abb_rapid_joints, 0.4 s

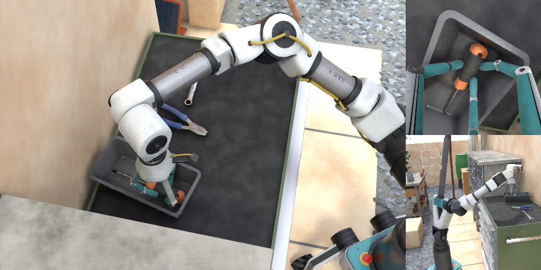R joints -28 142 41 67 -53 91 155, 675 -304 28, 1 0 -100, 77 63 0, 31, tips 0 -28 199, 16 10 198, -16 10 198. Torso joints 158. Base. Camera 720 169 1068, -16 -48 -86, -92 39 -5
MoveAbsJ [-27.6,142.0,41.2,67.3,-52.7,90.8,154.7], vmax, fine, tool0;
g_MoveTo 30.9;
Set_thumb [0.0,-27.6,199.2];
Set_index [16.0,10.2,197.8];
Set_middle [-16.2,9.8,197.7];
Set_torso [157.8];
Set_base [0.0,0.0,0.0];

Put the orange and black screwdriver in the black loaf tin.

MoveAbsJ [-27.6,142.0,41.2,67.3,-52.8,90.7,154.7], vmax, fine, tool0;
g_MoveTo 29.8;
Set_thumb [0.0,-28.6,199.2];
Set_index [17.0,10.5,197.8];
Set_middle [-17.1,10.0,197.7];
Set_base [0.1,0.0,0.0];
